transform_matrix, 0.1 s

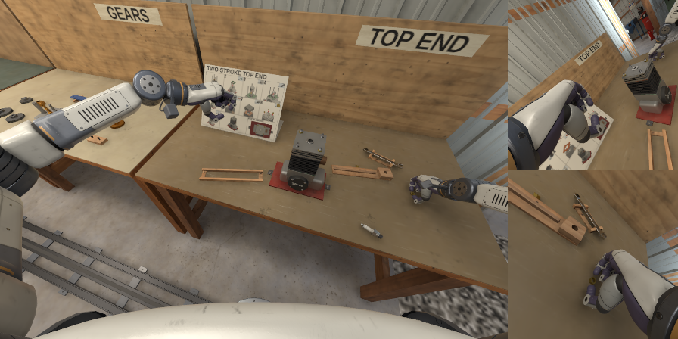R 519 -635 -3, 1 -1 -100, 97 -23 2, 12, tips 18 28 107, 18 66 108, 6 44 75, -10 41 66, -21 39 59. L 639 84 292, 22 -45 -87, -39 77 -50, 10, tips 18 -29 106, 18 -65 108, 6 -44 74, -10 -40 66, -21 -39 59. Base. Head 0 50. Camera 127 0 631, 64 0 -77, 0 -100 0
right matrix: 0.231 0.973 0.014 0.519 0.973 -0.231 -0.009 -0.635 -0.006 0.016 -1.000 -0.003; gripper: 0.012; thumb: 0.018 0.028 0.107; index: 0.018 0.066 0.108; middle: 0.006 0.044 0.075; ring: -0.010 0.041 0.066; little: -0.021 0.039 0.059
left matrix: -0.894 -0.388 0.224 0.639 -0.448 0.775 -0.446 0.084 -0.001 -0.499 -0.866 0.292; gripper: 0.010; thumb: 0.018 -0.029 0.106; index: 0.018 -0.065 0.108; middle: 0.006 -0.044 0.074; ring: -0.010 -0.040 0.066; little: -0.021 -0.039 0.059
base: 0.000 0.000 0.000
head: -0.001 0.879

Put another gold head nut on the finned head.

right matrix: 0.231 0.973 0.013 0.519 0.973 -0.231 -0.009 -0.636 -0.006 0.015 -1.000 -0.004; thumb: 0.017 0.028 0.107; ring: -0.010 0.041 0.065; little: -0.021 0.040 0.059
left matrix: -0.894 -0.388 0.224 0.639 -0.448 0.775 -0.446 0.084 0.000 -0.499 -0.867 0.292
head: -0.002 0.879
